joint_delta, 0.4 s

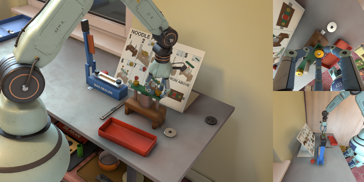R joints 25 29 102 5 42 143, 438 -208 911, 0 0 -100, -99 -15 0, 35, tips 0 -26 147, 23 13 146, -22 13 146. Torso joints 273. Base. Camera -400 -683 1586, 67 47 -58, 60 -80 5

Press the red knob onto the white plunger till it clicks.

R500469493496538484500t500500500i500499500m500500500
